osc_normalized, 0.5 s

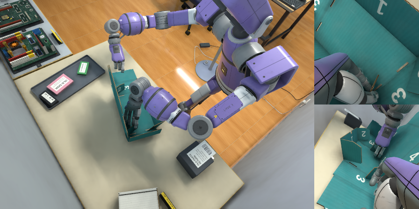R 507 -252 51, 1 18 -98, 11 98 18, 30, tips 16 16 107, 16 78 107, 6 44 75, -10 40 66. L 549 99 56, 31 72 -61, -5 66 75, 27, tips 25 -40 124, 19 -61 126, 9 -104 127, -12 -107 122. Base. Camera 667 467 960, -26 -42 -87, -93 35 10

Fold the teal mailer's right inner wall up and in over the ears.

[0.005, -0.019, -0.071, 0.002, -0.002, -0.006, 0.38, 0.000, 0.000, 0.000, 0.000, 0.000, 0.000, 0.000, 0.000, 0.000, 0.000, 0.000, 0.000, 0.000, 0.000, 0.000, 0.000, 0.000, 0.000, 0.75, 0.000, 0.000, 0.000, 0.000, 0.000, 0.000, 0.000, 0.000, 0.000, 0.000, 0.000, 0.000, 0.000, 0.000, 0.000]
